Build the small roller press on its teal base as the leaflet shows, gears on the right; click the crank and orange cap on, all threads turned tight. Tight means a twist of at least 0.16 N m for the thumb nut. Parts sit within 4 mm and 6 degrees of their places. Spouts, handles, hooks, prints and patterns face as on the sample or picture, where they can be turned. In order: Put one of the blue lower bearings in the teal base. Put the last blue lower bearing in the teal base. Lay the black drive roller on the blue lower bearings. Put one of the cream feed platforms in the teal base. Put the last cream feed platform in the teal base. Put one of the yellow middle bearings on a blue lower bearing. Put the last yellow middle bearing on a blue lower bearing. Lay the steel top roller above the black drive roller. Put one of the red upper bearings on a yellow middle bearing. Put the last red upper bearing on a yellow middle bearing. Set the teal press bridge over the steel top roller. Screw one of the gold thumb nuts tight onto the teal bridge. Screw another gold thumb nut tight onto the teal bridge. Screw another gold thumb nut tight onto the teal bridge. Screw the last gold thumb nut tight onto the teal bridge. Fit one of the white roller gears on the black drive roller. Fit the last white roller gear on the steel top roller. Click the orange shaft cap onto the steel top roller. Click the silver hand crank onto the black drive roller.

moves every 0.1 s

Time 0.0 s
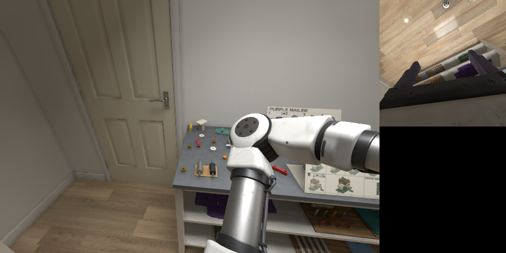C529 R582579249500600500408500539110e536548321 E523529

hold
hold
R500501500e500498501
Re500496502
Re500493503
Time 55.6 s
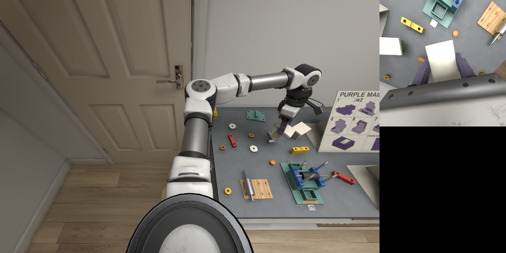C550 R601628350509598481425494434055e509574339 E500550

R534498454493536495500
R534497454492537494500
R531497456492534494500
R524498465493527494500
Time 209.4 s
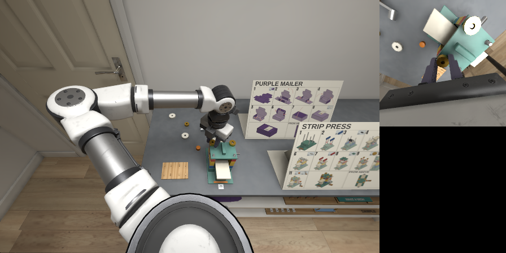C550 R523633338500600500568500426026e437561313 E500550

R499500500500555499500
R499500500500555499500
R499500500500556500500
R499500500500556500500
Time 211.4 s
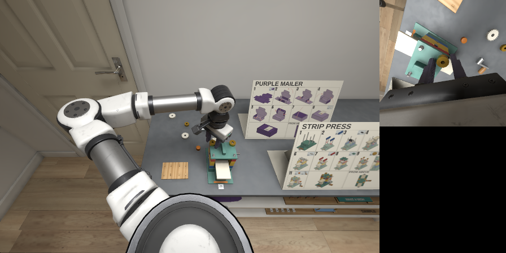C550 R523633338500600500426500568035e436570313 E500550

R500500500500448500500
R500500500500445500500
R500500500500445500500
R500500500500445500500
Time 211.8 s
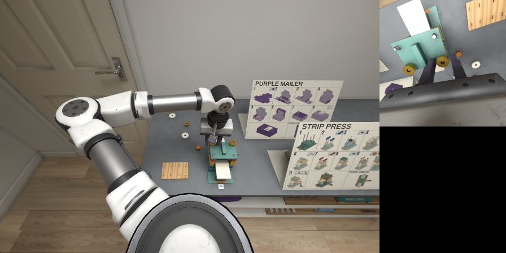C550 R523633338500600500400500497035e436569313 E500550

R500500500500445501500
R500500500500445501500
R500500500500445500500
R500500500500445500500e499498499
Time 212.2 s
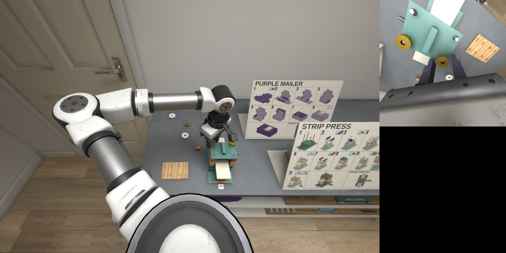C550 R523633338500600500433500426035e437566313 E500550

R500500500500445500500
R500500500500445500500
R500500500500445500500
R500500500500445500500
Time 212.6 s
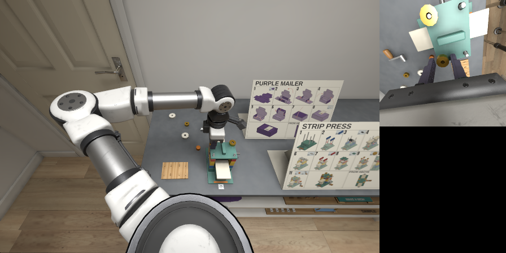C550 R523633338500600500507500400035e437564313 E500550

R500500500500445500500
R500500500500445500500e500496499
R500500500500445500500
R500500500500445500500
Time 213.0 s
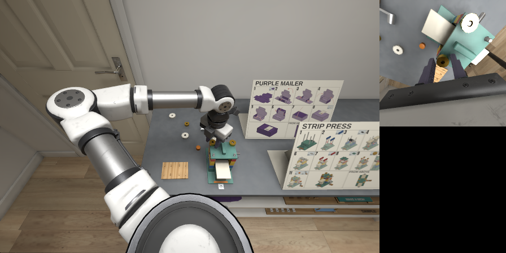C550 R523632338500600500577499436035e437561312 E500550

R500500500500445501500
R500500500500445501500
R500500500500445500500e501493499
R500500500500445500500
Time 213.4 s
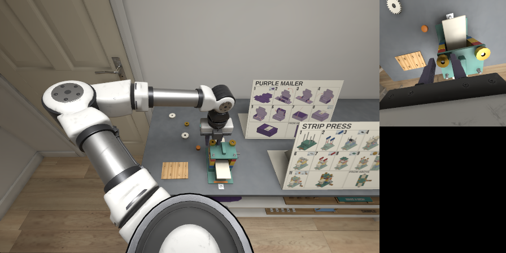C550 R523633338500600500599500511035e438557312 E500550

R500500500500444500500
R500500500500444501500
R500500500500445501500e502493500
R500500500500447500500
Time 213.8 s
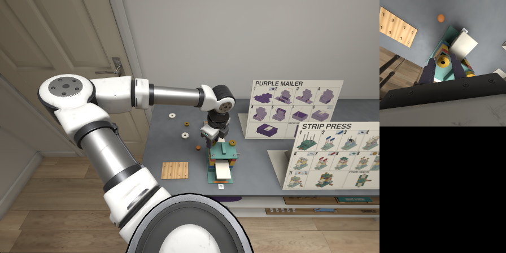C550 R523633338499600500560501580035e439554312 E500550

R500500500500463500500
R500500500500484500500
hold
hold
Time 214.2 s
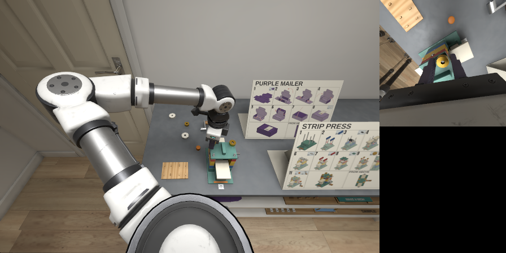C550 R523633338500600500531500595035e439552312 E500550

R500500500500501500486
hold
hold
hold
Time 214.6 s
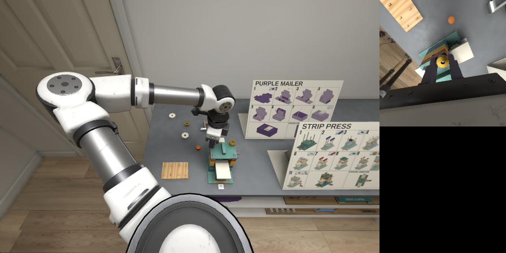C550 R523633338500600500532500595026e439552312 E500550

R500500500500501500500
R500500500500518500500
R500500500500539500493
R500500500500552500504
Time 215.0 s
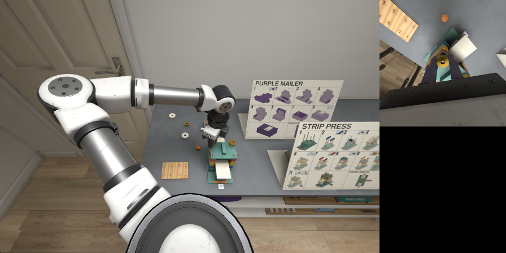C550 R523633338500600500564500577026e439554312 E500550

R500500500500555500500
R500500500500555500500
R500500500500555500500
R500500500500555499500
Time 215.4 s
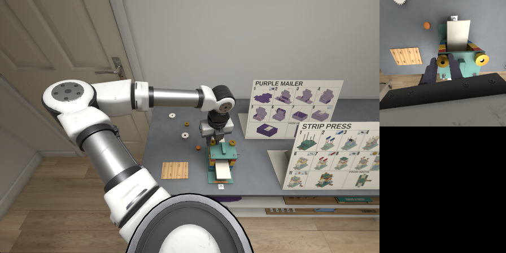C550 R523633338500600500600500507026e438557312 E500550

R500500500500555499500
R500500500500555500500
R500500500500555500500
R500500500500556500500e496510500
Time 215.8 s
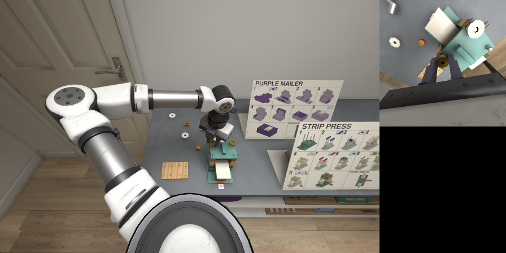C550 R523633338500600500575500433026e438560313 E500550

R499500500500556500500
R499500500499555500500
R499500500500555500500
R500500500500555500500
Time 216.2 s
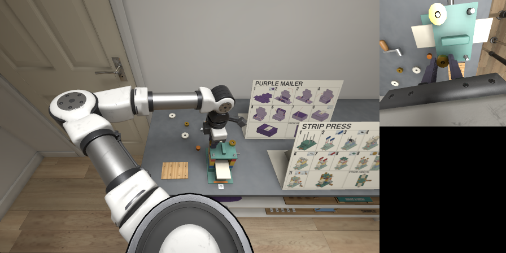C550 R523633338500600500503500400026e437564313 E500550

R499500500499555500500
R499500500500555500500
R499500500500555500500
R499500500500555500500
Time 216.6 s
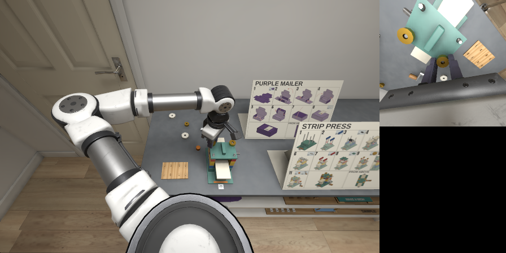C550 R523633338500600500430500428026e436566313 E500550

R499500500500555500500
R499500500500555500500e499507500
R499500500500555500500
R500500500500555500500
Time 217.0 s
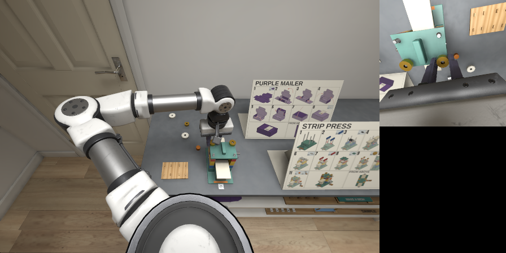C550 R523633338500600500400500501026e436568313 E500550

R500500500500556500500
R499500500500556500500
R499500500500554500510
R499500500500537500509
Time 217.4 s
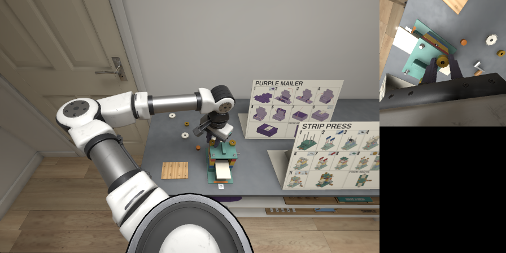C550 R523633338500600500429500571027e436570313 E500550

hold
R500500500500503500500
R501500500500499500500
R501500500500482500500
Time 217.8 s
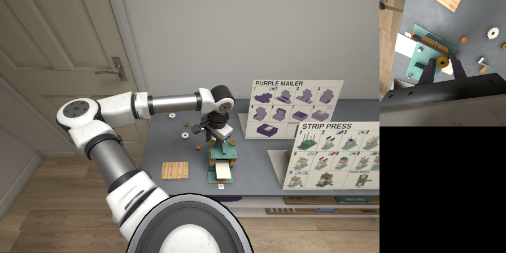C550 R523633338500600500433500575035e436570313 E500550

R500500500500460500500e500500500
R500500500500448500500
R500500500500445500500
R500500500500445500500
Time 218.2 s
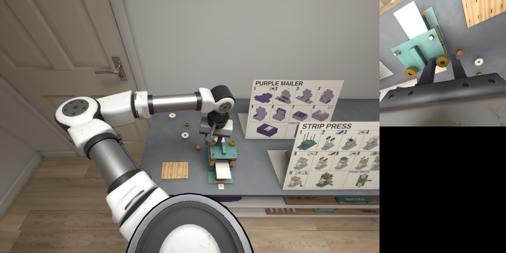C550 R523633338500600500401500517035e436569313 E500550

R500500500499445500500
R500500500499445500500
R500500500500445500500e501498500
R500500500500445500500
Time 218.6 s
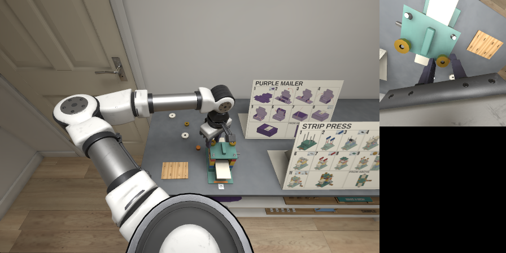C550 R523633338500600500426500433035e436567313 E500550

R500500500500445500500
R500500500500445501500
R500500500500445501500
R500500500500445500500
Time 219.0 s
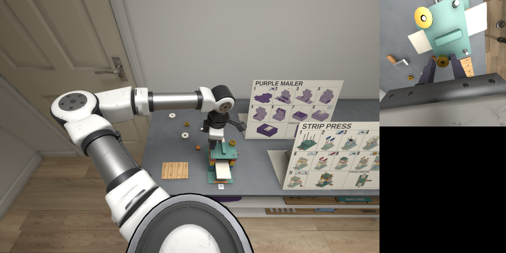C550 R523633338500600499497499400035e437564313 E500550

R500500500500445500500e499497499
R500500500500445500500
R500500500500445500500
R500500500500445500500
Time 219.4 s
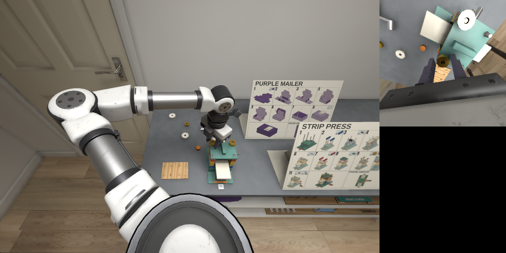C550 R523633338500600500570499428035e437563313 E500550

R500500500500445501500
R500500500500445501500
R500500500500445500500e501495499
R500500500501445500500
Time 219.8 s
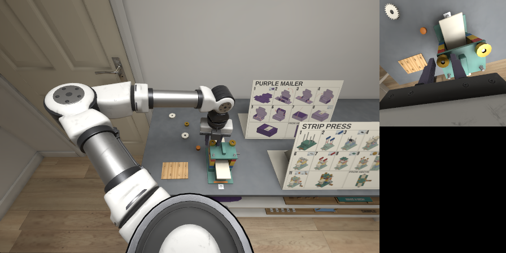C550 R523633338500600500600500501035e438559313 E500550

R500500500500445500500
R500500500500445500500
R500500500500445500500e501493499
R500500500500445501500
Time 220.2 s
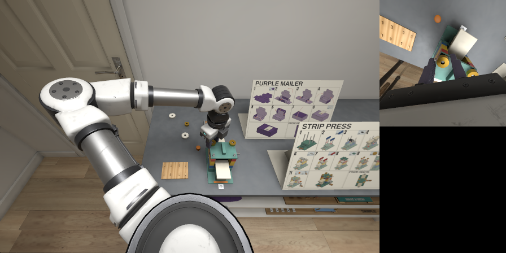C550 R523633338500600500569500573035e438556312 E500550

R500500500500446501500
R500499500500463500500
R500499500500484500500
hold
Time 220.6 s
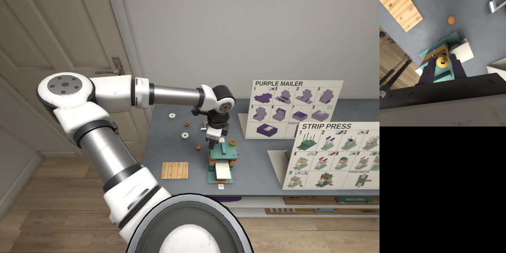C550 R523633338500600500532500595035e439553312 E500550

hold
R500501500500501500486
hold
hold
hold
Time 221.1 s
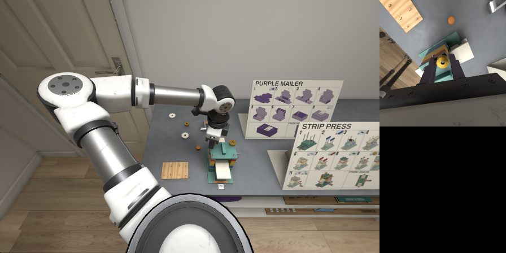C550 R523633338499600500532500595026e439553312 E500550

hold
hold
R500500500500501500493
R500500500500518500504
R500500500500539500500
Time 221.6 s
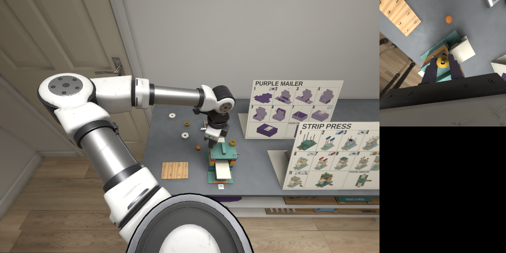C550 R523633338499600500548500588026e439553312 E500550

R500500500499552500500
R500500499499555500500
R500500499499555500500e496512501
R500500499499555500500
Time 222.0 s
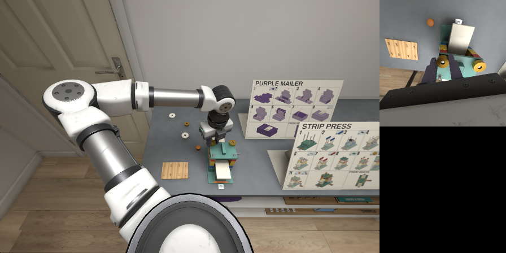C550 R523633338499600500596501527026e438557313 E500550

R500500499499555500500
R500500499499555500500
R499500499499555500500
R499500499499555500500
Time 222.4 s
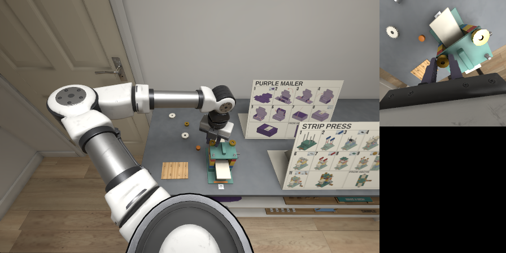C550 R523633338499600500586501449026e438560313 E500550

R499500499499555500500
R499500499499556500500
R499500499499556500500
R499500499499555500500
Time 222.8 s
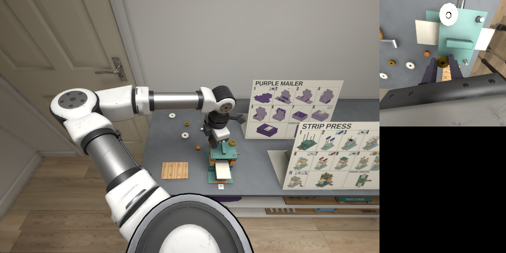C550 R523633338499600500522500403026e437563313 E500550

R499500500499555500500
R499500500499555500500
R499500500499555500500
R499500500500555500500
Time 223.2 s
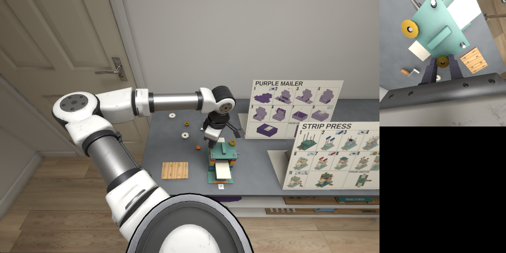C550 R523633338500600500445500416026e437565313 E500550

R499500500500555500500
R499500500500555501500
R499500500500555500500e499508500
R499500501499555500500
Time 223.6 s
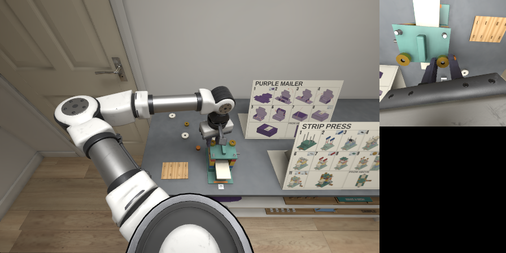C550 R523633338500600501404500471026e436568313 E500550

R499500501499555500500
R500500499500555500500
R499500499500544500500
R500500500500500500500
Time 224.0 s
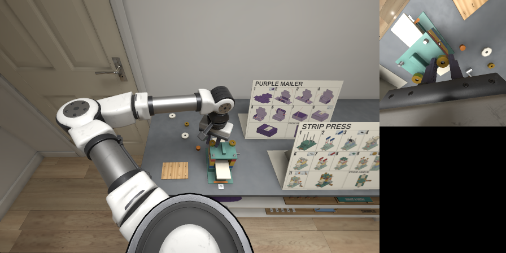C550 R523633338500600500410500544026e436570313 E500550

hold
hold
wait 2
R500500500500500500510
hold
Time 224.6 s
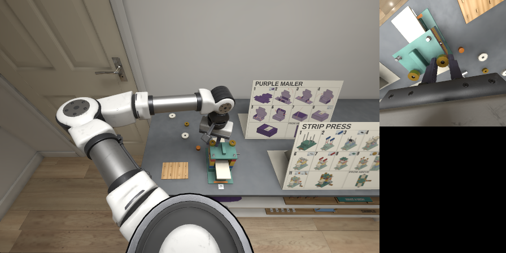C550 R523633338500600500405500530025e436569313 E500550

hold
hold
hold
hold
R500489500
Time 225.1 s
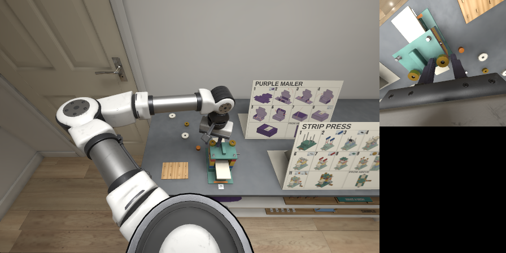C550 R523633338500600500405500530035e436569313 E500550

R500479500500499500514
R498480503500492500500
R496488507500483500500
R494496512500473500500
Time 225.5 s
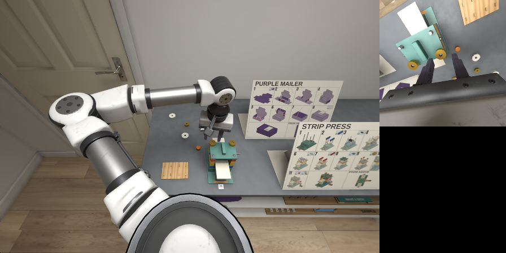C550 R522626340500600500401500514048e436565312 E500550

R493502515500465500500
R492505517500459500500
R491506519500456500500
R490506519500454500500
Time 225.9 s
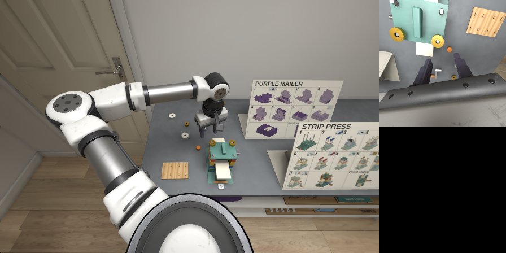C550 R518628347500600500411500454049e436564312 E500550

R490506519500454500500e498503499
R491506519501455500500e498502499
R491507519501455500500
R490506519500455500500
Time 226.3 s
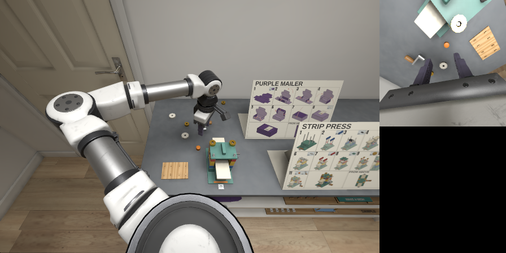C550 R514631355500600500458500409049e436564312 E500550

R490506518500454500500
R490506518500454500500
R491506519501455500500
R491506519501456500500
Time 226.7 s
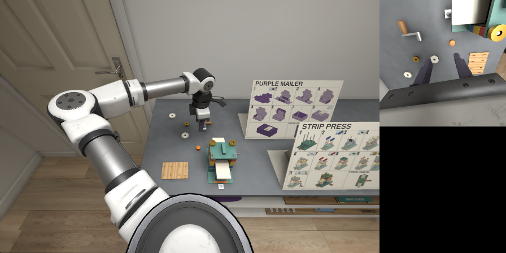C550 R510633363500600500524500403049e436563312 E500550

R491506518500457500500
R492505516500461500500
R493504514500465500500
R492505515501464500500e501504502
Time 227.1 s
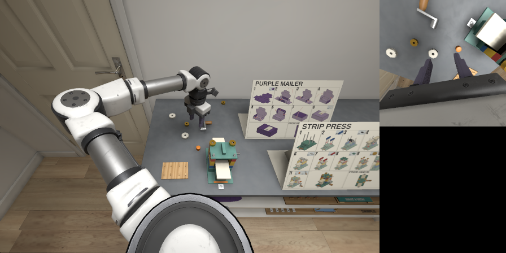C550 R507636370500600500572500431049e438563314 E500550

R492506516501461500500
R492507517500458500500
R491508518500455500500
R491509518500454500500
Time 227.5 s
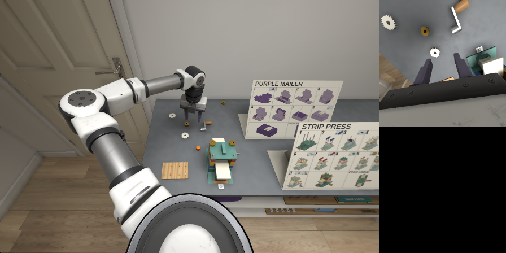C550 R503639377500600500599500487049e439565315 E500550

R491509518500455500500
R491509517501455500500
R491510517501455500500
R492511517500455500500
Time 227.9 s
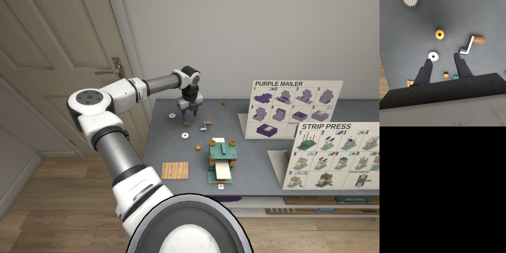C550 R499643385500600500586500551049e441566318 E500550

R492511516500455500500
R493510515500457500500
R493510514500461500500
R494508511501470500500
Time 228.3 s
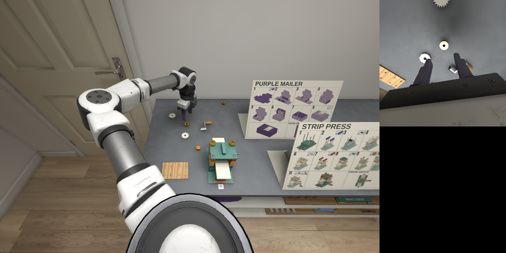C550 R496648391500600499543501590049e444568320 E500550

R496505507501479500500
R498503503500489500500
hold
hold
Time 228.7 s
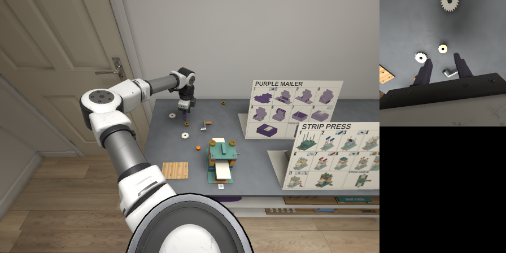C550 R496649392500600500529500596049e445569321 E500550

hold
R499508500
R499517501
R499523501
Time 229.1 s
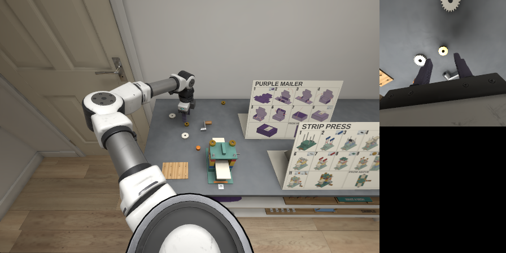C550 R495652392500600499530501595049e445570321 E500550

R500524501501500500500
R500525500
R500523500
R500520500
